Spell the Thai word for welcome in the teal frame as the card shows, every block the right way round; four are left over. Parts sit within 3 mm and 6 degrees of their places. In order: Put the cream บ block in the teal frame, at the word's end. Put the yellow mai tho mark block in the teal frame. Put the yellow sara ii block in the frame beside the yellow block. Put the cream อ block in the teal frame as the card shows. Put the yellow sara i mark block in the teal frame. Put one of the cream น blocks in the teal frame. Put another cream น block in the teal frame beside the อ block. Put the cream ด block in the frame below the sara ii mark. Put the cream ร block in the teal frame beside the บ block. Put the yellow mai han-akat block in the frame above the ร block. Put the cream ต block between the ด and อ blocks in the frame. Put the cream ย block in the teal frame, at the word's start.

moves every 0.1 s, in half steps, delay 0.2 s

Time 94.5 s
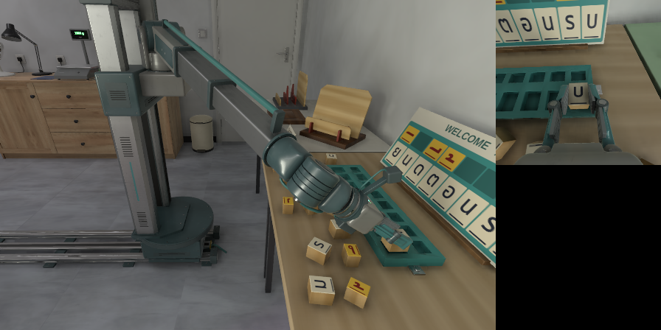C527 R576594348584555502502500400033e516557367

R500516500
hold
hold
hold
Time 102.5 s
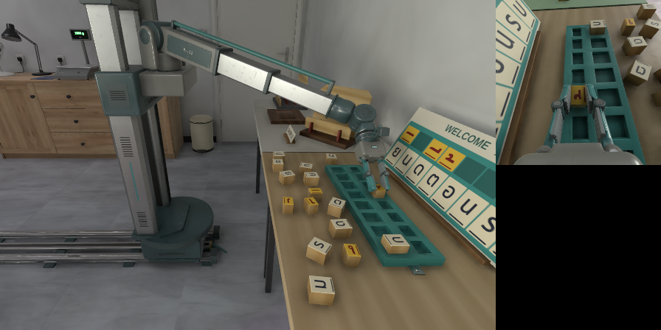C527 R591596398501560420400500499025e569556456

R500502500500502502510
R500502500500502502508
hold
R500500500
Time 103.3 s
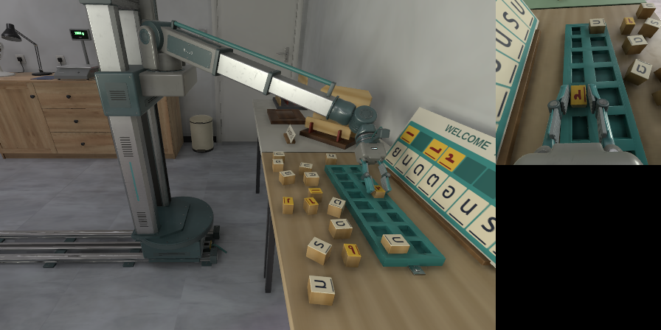C527 R591596398500560420400499500033e570555456

R464458491500494500509
R434474483502492500500
R408486476502490500500
R392496474502488500500
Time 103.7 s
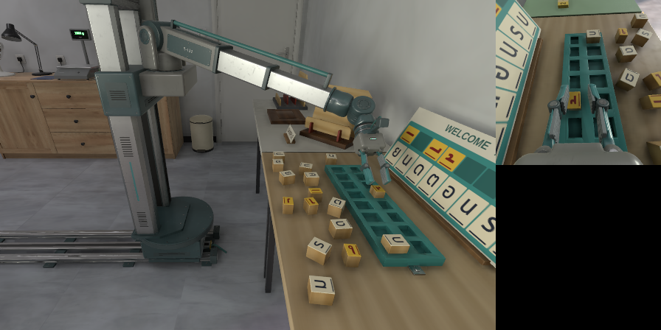C527 R587589397502560420400500497034e567549456

R388500474500486500500
R388500472500486500500
R388500472500486500500
R388502472502488500500
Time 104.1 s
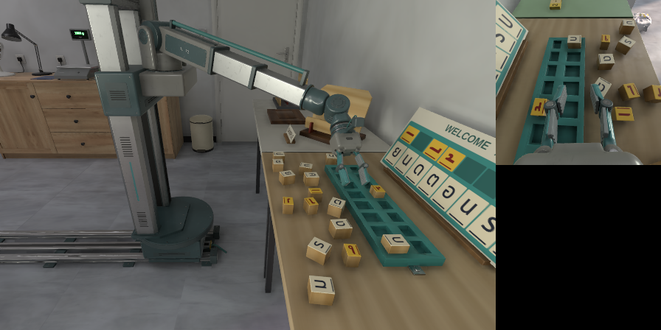C527 R566588392509561421401500489042e541547451

R392506474502488500500
R408510478502490500500
R430512483500492500500
R460512489
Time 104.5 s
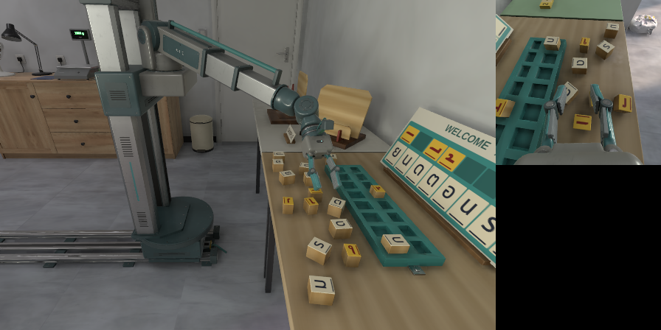C527 R546588387515562423402500481042e520547448

R484510496
hold
hold
hold
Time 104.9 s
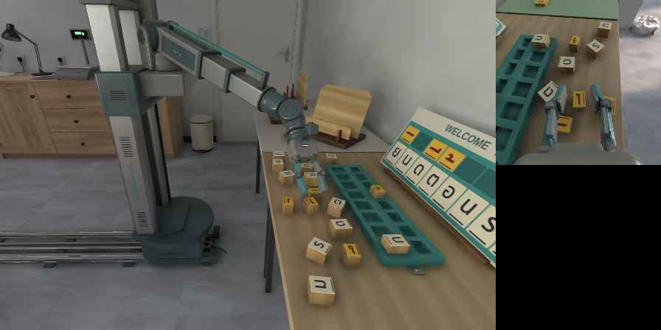C527 R541590386516561423402500479042e515548447

R500516500
R500532498
R502542498
R502540500
R500528500
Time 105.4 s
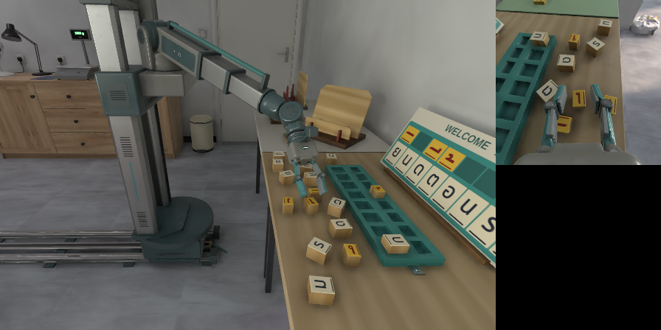C527 R541594386516561423402500480042e515552446

R500518500500500500460
R500510500500500500460
R500506500500500500460
R500502500500500500460
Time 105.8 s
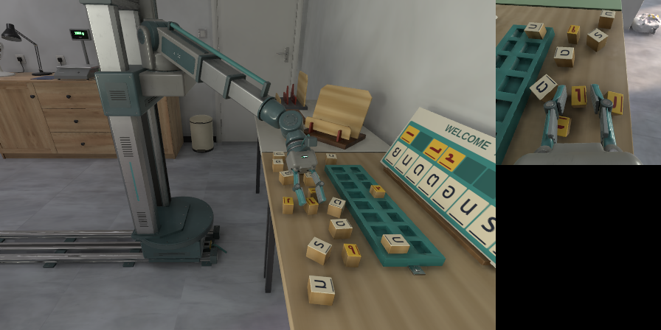C527 R541599386516561423402500479042e515556446

R500500500
hold
hold
hold
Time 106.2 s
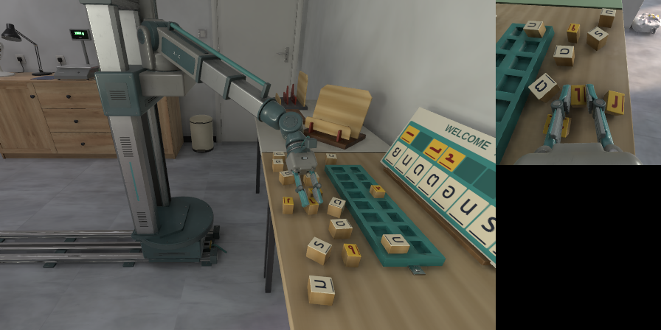C527 R541599386516561423402500479025e515556446

hold
R500466500
R502434502
R514422508500502500500
R534436519500504500500
R565460531500508500500
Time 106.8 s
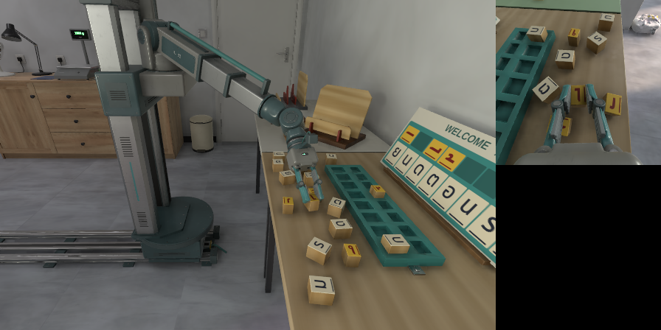C527 R542592386516561423402500480025e516548447

R591478544500510500500
R607492554500512500500
R611500556500514500500
R611500556498514500500
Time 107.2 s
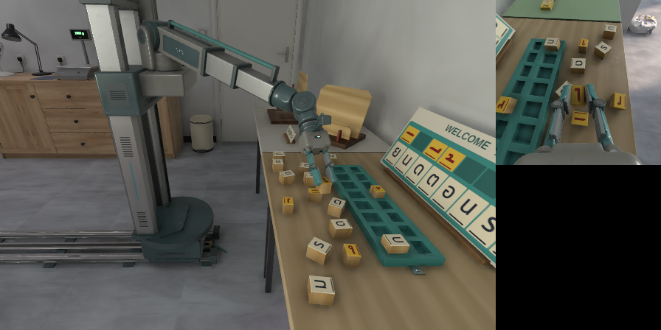C527 R554585392512562422401500484025e531544453

R611500556498512500500
R611500556500512500500
R607502554500512500500
R591510546500510500500
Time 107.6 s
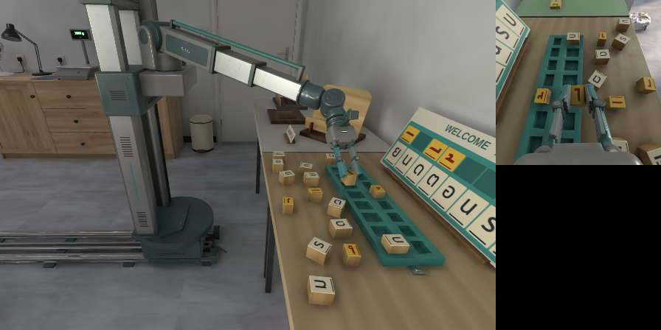C527 R571585401506561421400500492025e547545459

R569520535500508500500
R540532521
R516536510
R502530502
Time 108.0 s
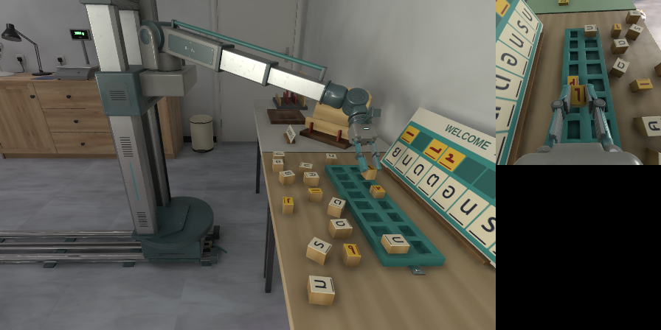C527 R588586410501561421400500499025e566546466

R500518500
R500508498
hold
hold
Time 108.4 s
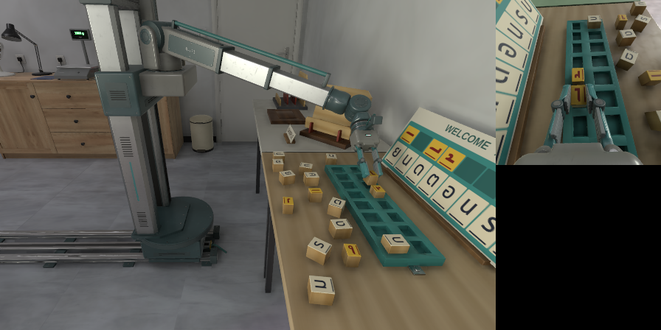C527 R591592411500561421400500499025e569551467

hold
R500508500
R498516500
R498524500
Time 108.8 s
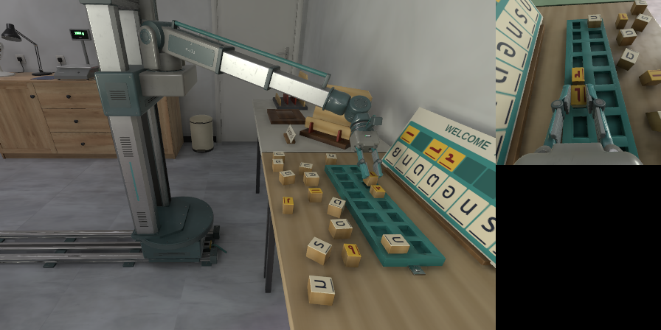C527 R591592411500561421400500499025e569552467

R500526500
R500520500
hold
hold
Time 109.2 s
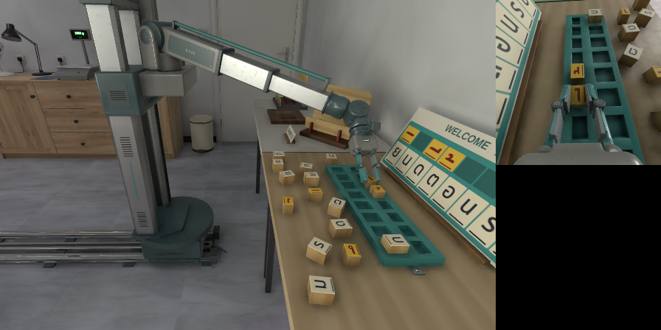C527 R590596411501561421400500499025e568555467

R500502500500500500510
R500502500500500500508
hold
hold
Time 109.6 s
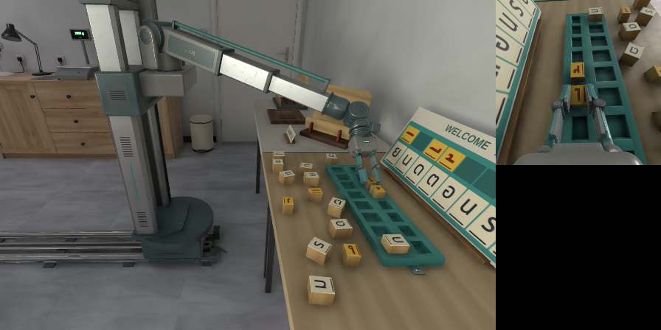C527 R590597411501561421400500499031e569556467

R500496500
R500476500
R498456502
R484450510
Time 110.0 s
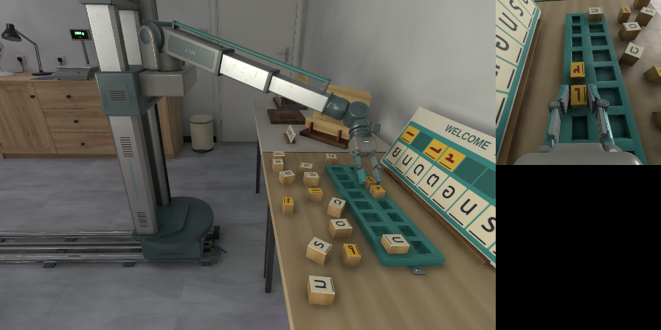C527 R590596411501561421400500499033e569555467

R462458519502502500517
R429474537
R401486550504502500500
R385496560504500500500
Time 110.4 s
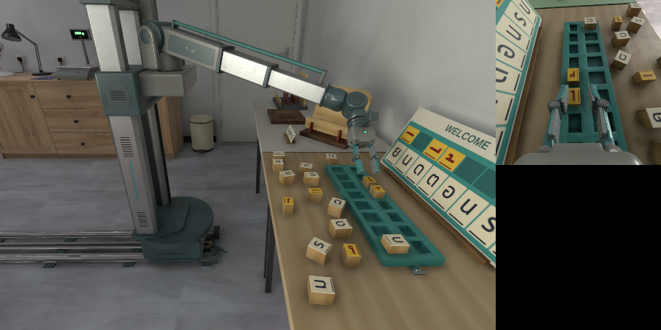C527 R586589413500561421400500500035e566549468

R381500562504500500500
R381502562504500500500
R379502564504502500500
R379500564504502500500
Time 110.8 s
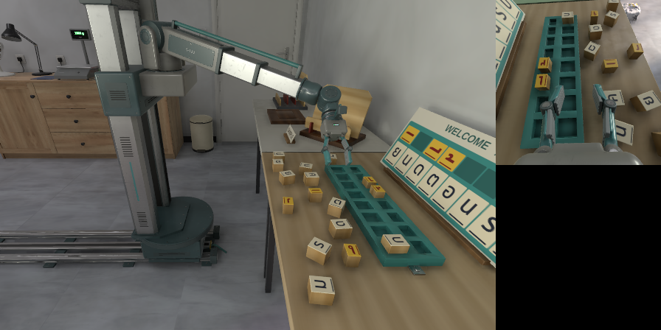C527 R566588424500563422400500500050e547546477

R379500562504502500500
R381502562506500500500
R383506560
R401510552
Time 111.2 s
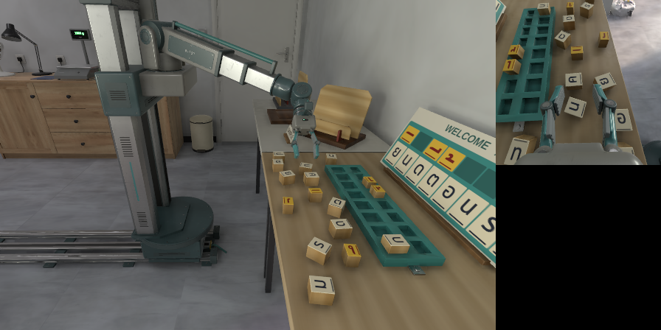C527 R541588436500565424400500500050e520544490

R425512539502502500500
R458512523
R482510510
hold
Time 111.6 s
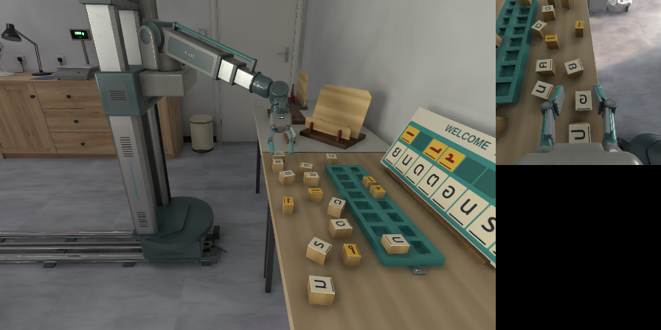C527 R527590444500566425400500501050e506544498

hold
hold
R502516500
R502530498
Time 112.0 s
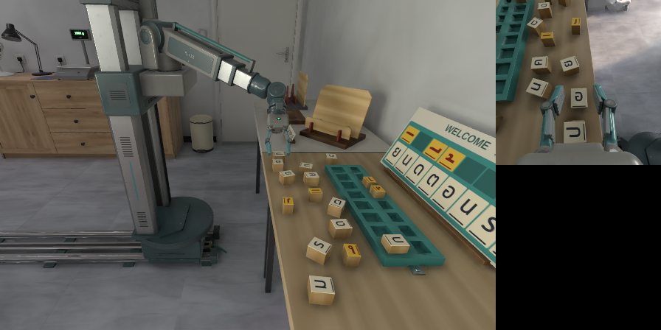C527 R526590445500566425400500501050e505544498

R502540498
R500538498
R500528500
R500518500502500500460
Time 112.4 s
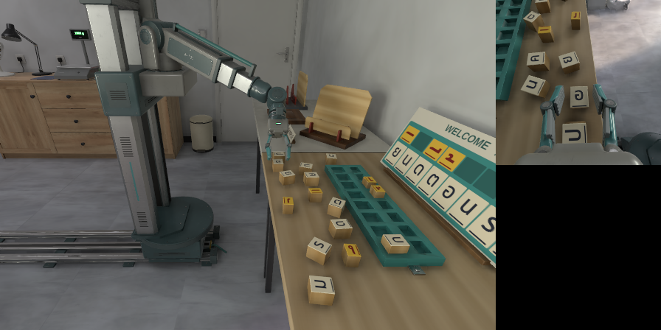C527 R526596444499567425400500501050e506548497

R500510502502500500460
R500506500500500500460
hold
R500502500500500500460
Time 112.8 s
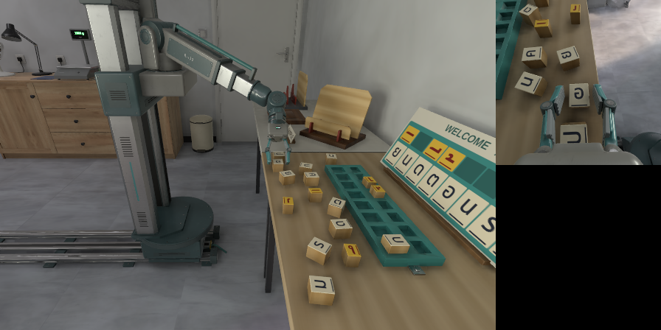C527 R526599444499567426400500501043e506551497

R500500500500500500466
hold
hold
hold
hold
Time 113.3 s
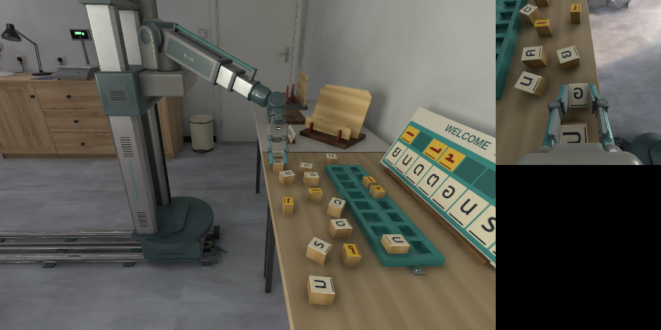C527 R526599444499567425400500501033e506552497

R500466500
R500434500
R504420494496496498500
R512434486492490496500
R523458472484482494500
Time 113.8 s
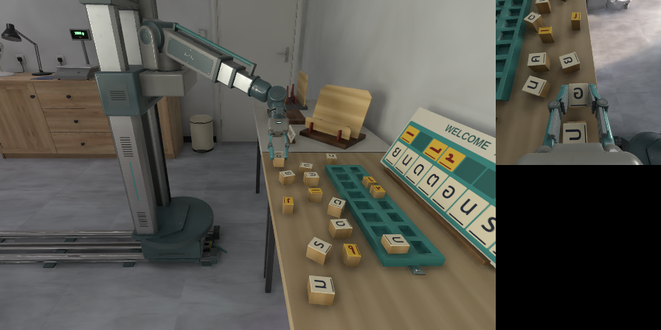C527 R526592444500567426400500501033e506547497

R533474461478472490500
R539488453474466488500
R543492449474464488500
R545494447476464488500
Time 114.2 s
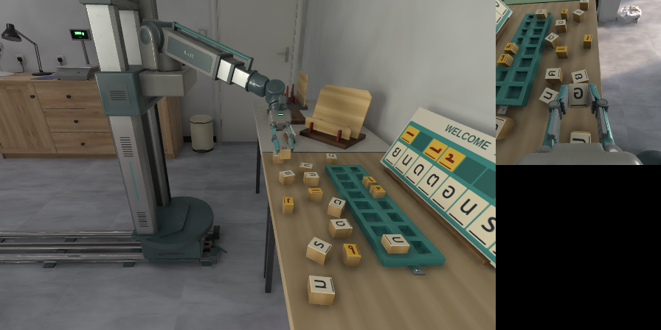C527 R532584438515557419401505485033e503543495

R547494447478462490500
R547494447482460490500
R547496447484458492500
R547498445486458494500
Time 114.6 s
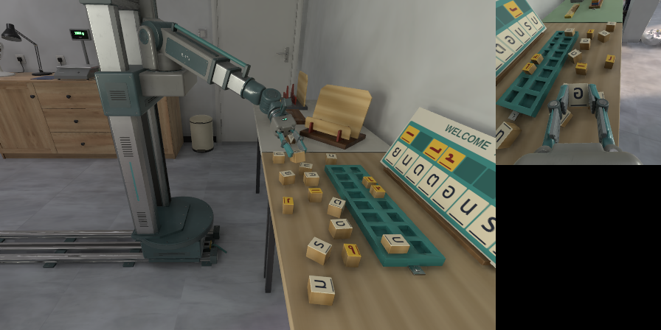C527 R540583428537544418408508462033e499549487

R547498443488456496500
R547498443492456498500
R547498445494456502500
R547500445494456504500
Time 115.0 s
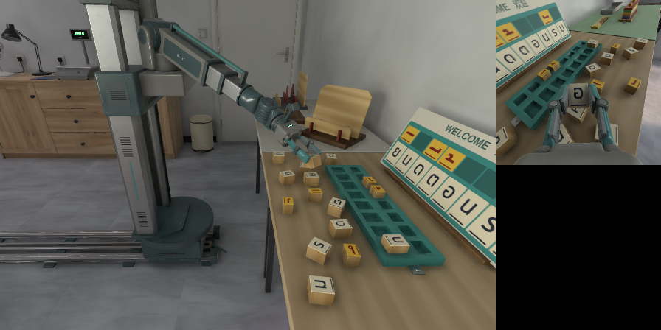C527 R548583419557537427420507441033e497552477

R547498445494456504500
R547498447496456504500
R545498449498456506500
R545502449500456510500
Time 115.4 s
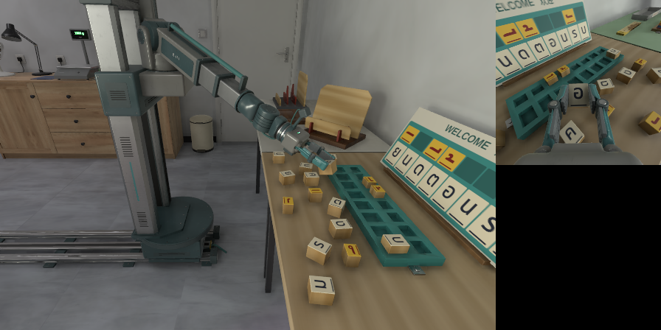C527 R556583409574536444439503421033e497553460

R543504449500458514500
R541504451502460518500
R539504453504460520500
R537506455504462522500
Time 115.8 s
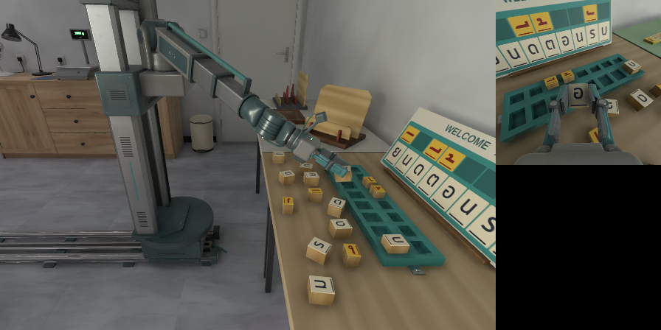C527 R565583399584543468465499406033e502551436

R537506455504464524500
R535506457506466526500
R533506457505468528500
R527514464506472524500
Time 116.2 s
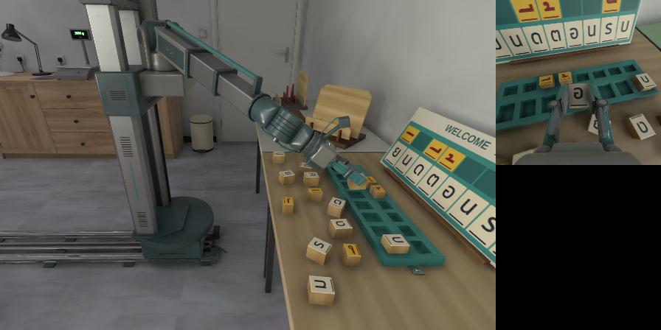C527 R571584392583554486485498401033e508548421

R520524474504480520500
R512532486502488512500
R506534494
R500528498
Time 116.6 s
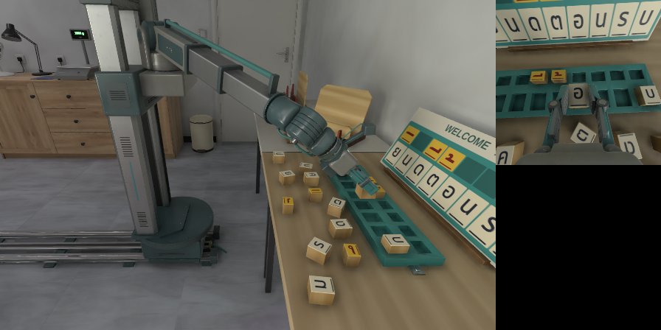C527 R576588385575566501502500400033e519545404

R500520500
hold
hold
hold
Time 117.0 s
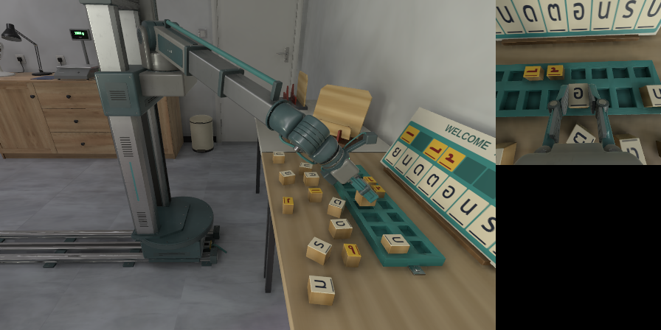C527 R576592385574567502503500400033e519548403

R500508500
R500516500
R500524500
R500524500
R498518500
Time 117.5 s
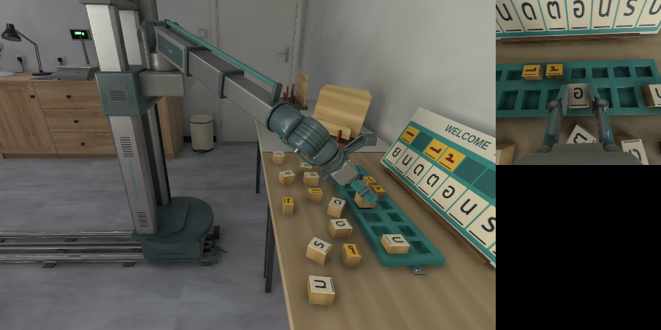C527 R576594385574567502503500400033e519551403

hold
hold
hold
R500502500500500500510
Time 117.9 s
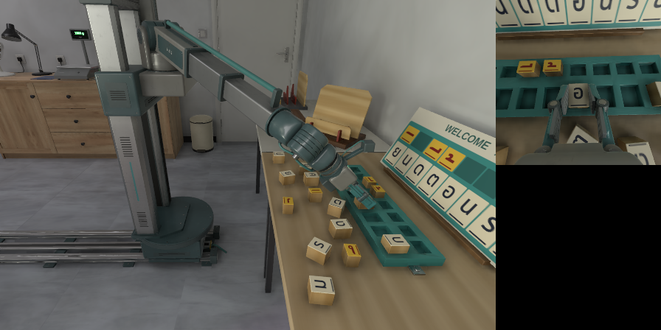C527 R576597385575567502502500400033e519552403

R500502500500500500508
hold
hold
R500486502
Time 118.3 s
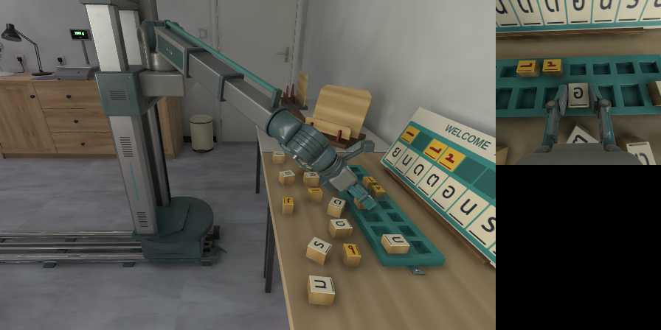C527 R576597385575567502502500400043e519553403

R500466502
R492452504500500502500
R478452510500500504500
R452464521500500510500
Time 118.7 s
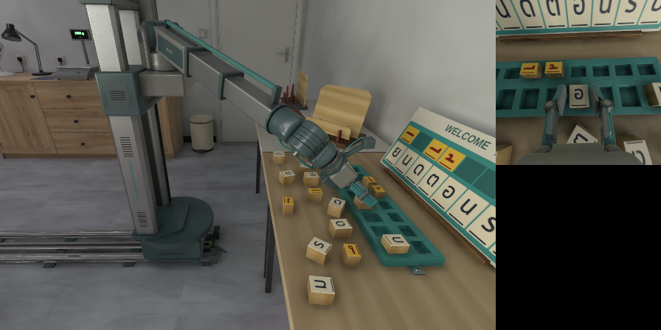C527 R576592385574567502502500400041e519549404

R421480537500500516500
R401494546500500520500
R391500550500500520500
R399506544500500518500
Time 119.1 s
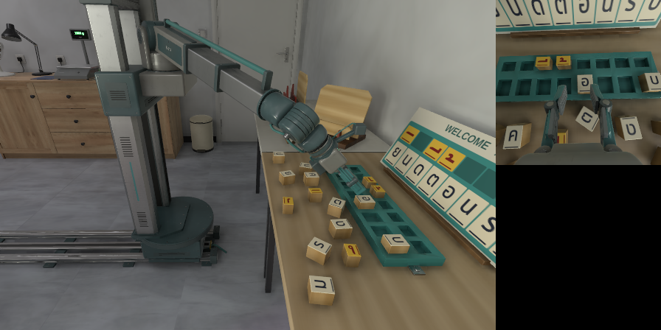C527 R564588391568573501502500400041e510541410

R417512536500500516500
R446514525500500512500
R474514512
hold
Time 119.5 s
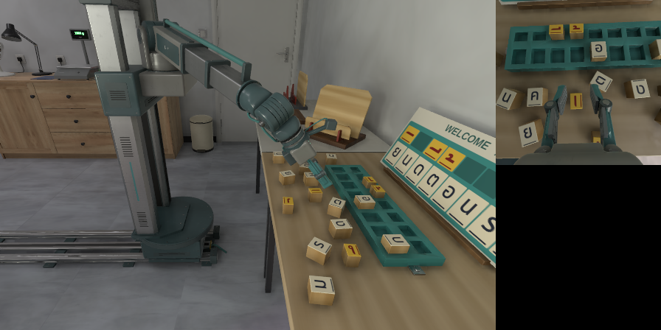C527 R548589398561579501502500400041e499539418

hold
hold
hold
R500516500
R502532500
